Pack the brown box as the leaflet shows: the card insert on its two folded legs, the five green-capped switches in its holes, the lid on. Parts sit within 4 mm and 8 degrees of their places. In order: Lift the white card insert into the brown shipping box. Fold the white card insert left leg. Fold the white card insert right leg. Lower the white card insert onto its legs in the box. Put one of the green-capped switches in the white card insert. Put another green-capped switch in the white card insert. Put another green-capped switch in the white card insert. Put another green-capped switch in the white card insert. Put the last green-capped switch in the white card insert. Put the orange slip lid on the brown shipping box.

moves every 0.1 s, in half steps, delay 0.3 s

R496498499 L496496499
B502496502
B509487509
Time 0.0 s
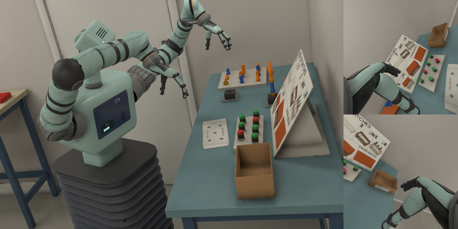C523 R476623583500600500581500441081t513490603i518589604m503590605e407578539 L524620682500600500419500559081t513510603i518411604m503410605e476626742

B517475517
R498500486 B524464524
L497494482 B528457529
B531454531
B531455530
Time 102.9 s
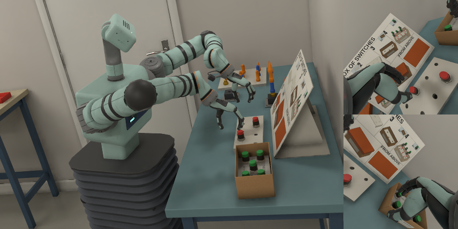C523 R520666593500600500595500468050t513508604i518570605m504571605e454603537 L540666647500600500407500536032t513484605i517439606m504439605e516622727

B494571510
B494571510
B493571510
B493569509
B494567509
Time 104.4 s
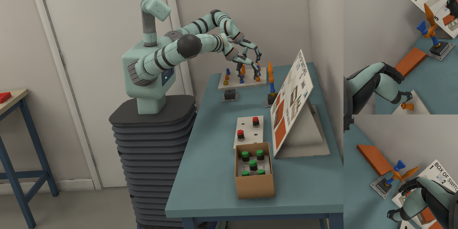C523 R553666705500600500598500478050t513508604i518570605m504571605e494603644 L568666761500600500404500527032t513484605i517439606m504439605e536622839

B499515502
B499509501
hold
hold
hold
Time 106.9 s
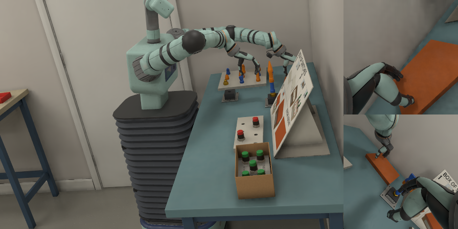C523 R557666718500600500598500479050t513508604i518570605m504571605e499603659 L614690751499600500405499533050t513492605i517430606m504429605e552643822

R512506522500504500500 L498526498
R510506525 L498520502
R510504525500502500500 L498510502
R510504523 L496506503
R510504523500502498500 L494506511
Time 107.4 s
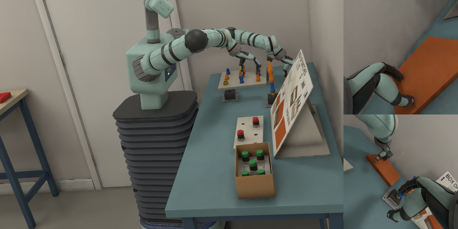C523 R559667722500600500597500478050t513508604i518570605m504571605e502603663 L614695750500600500406500533050t513492605i517430606m504429605e551646821

R512506522 L491506522i501500500
R514506522500504500500 L491506540t499502500
R512504524 L487506555m499501501
R513504526 L485506567t497502500
R512504524500502498500 L484506572m499501500e484492562
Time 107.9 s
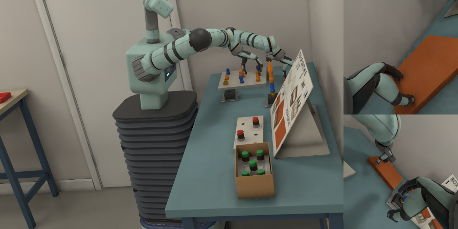C523 R562670729500600500597500476050t513508604i518570605m504571605e506604670 L613695753500600499406500533049t515491605i518429606m504429605e551646823

R512504522 L482506574t497503500
R512504522502502500500 L482506572t496503500i499500500
R512506522502504500500 L485506567
R510506523 L486506559
R510504523500502498500 L488506547
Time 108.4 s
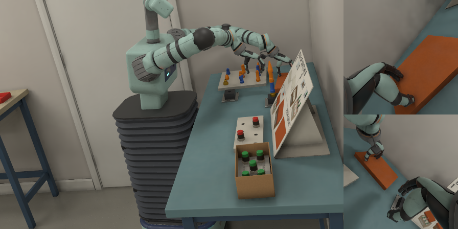C523 R566671735500600500596500473050t513508604i518570605m504571605e510606677 L610695771500600499405501533049t514491605i518429606m503430605e547644839

R512504520 L491506532m500500501
R506502513500502500500 L495506517t496503500
Lt496503499
L496506503m499499500
hold
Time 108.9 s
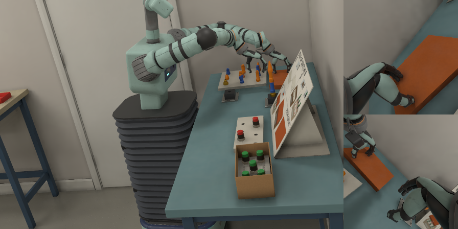C523 R570674741500600500596500471050t513508604i518570605m504571605e513608684 L607695783500600499405500533050t513492605i518429606m503430605e542642851

Lt501499500m499499501
Lm500499501
R500498500 Lt502498501
R502498500 Lt503498501i501501500
Lt503497501
Lt502498500
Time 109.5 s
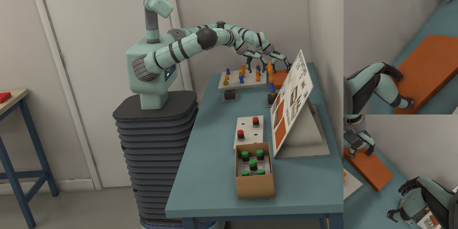C523 R570673742500600500596500471050t513508604i518570605m504571605e513609685 L607695783501600499406501533052t511494604i517429606m503429605e541642852

R498498498 Lt502494500i500503500m500502500
Lt502490500i499505500m500503500
R514504498502500500500 L498500500t502488499i499506499m500504499
R538514496506504497500 L498488500t501490500m500503500
R556522495510506496500 L501480504t501496500i500501500
R558522494512506496500 L506478511496498501500t500508500i500495500m500497500
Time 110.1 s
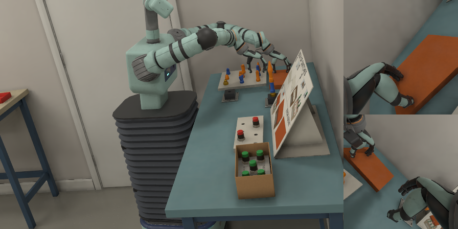C523 R570674742500600500596500471050t513508604i518570605m504571605e513609685 L607695783500600499406500533047t512491605i518432605m504430605e541642851

R556522495511506494500 L512482520492496501500m500497500
R532514497 L507488517494498501500i500496500
R508502499
hold
hold
